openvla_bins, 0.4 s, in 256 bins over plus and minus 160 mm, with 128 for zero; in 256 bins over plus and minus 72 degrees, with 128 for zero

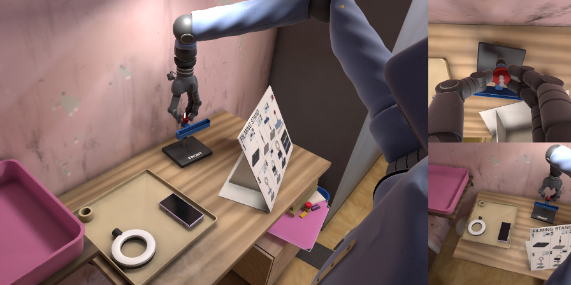R -117 -100 1299, -7 81 58, 68 -38 62, 22, tips 0 -22 176, 15 23 178, -15 23 178. Base. Camera 851, 8 -81 -58

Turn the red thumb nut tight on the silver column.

128 127 130 122 188 171 12 128 128 128 128 128 128 128 128 128 128 128 128
